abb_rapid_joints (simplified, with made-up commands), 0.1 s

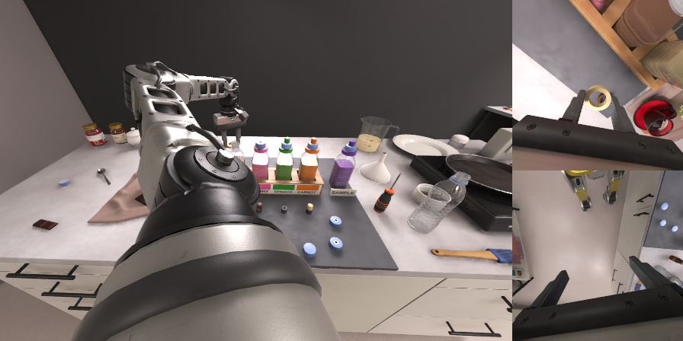R joints 136 26 -96 97 -47 100 -107, 340 -72 380, 0 0 -100, 0 100 0, 110. L joints 62 112 -80 66 -75 80 -124, 150 726 123, -1 1 -100, -98 -22 0, 43. Torso joints 475. Base. Head 74 37. Camera 64 84 463, 22 77 -60, 96 -28 0
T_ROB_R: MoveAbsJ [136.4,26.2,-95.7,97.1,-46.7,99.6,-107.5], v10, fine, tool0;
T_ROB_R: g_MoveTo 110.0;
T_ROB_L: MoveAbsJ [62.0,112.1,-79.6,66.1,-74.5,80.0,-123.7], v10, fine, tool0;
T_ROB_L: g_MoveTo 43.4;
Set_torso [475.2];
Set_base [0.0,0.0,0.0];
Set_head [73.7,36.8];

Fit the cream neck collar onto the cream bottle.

T_ROB_R: MoveAbsJ [136.4,26.3,-95.8,97.3,-46.8,99.4,-107.4], v10, fine, tool0;
T_ROB_L: MoveAbsJ [63.0,119.1,-74.6,74.4,-75.7,85.3,-119.4], v400, fine, tool0;
T_ROB_L: g_MoveTo 33.6;
Set_torso [476.3];
Set_base [0.1,0.0,0.0];
Set_head [73.6,36.8];
